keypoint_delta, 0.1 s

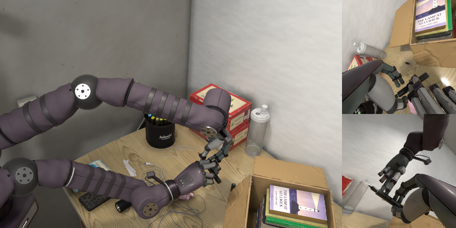R 145 828 823, 73 47 50, 50 -86 9, 9, tips 15 30 140, 23 54 141, 6 54 140, -9 37 58, -23 36 52. L 134 809 864, -43 90 -4, -78 -39 -49, 30, tips 15 -20 139, 24 -64 141, 6 -64 141, -9 -32 70, -22 -32 62. Camera 1016, 1 58 81, 100 -1 0

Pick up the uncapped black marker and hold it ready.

R500500500504492501496508499t501513496i499493497m500494497r500499500l500499500 L508482501504503502498499497t500501500i500500500m500499499r500500500l500500500
